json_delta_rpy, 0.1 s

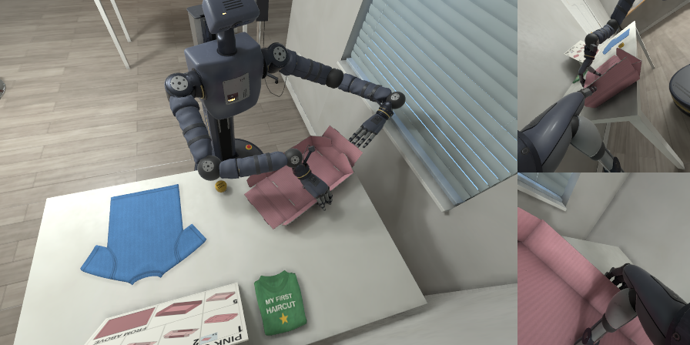R 655 76 805, 26 9 -96, 92 28 28, 93, tips 28 -31 114, 21 93 126, 4 62 125, -12 60 122, -28 95 107. L 529 411 846, 4 -26 -97, -16 95 -26, 96, tips 16 31 114, 25 -138 103, 4 -144 111, -17 -139 104, -37 -122 87. Base. Camera 856 -404 1677, -42 32 -85, 54 84 5

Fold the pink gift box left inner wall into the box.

{"right": {"grip": 0.99, "thumb": {"thumb_x": 1.7, "thumb_y": -0.9, "thumb_z": -1.3}}, "left": {"position": {"x": 0.7, "y": 0.0, "z": 0.0}}}
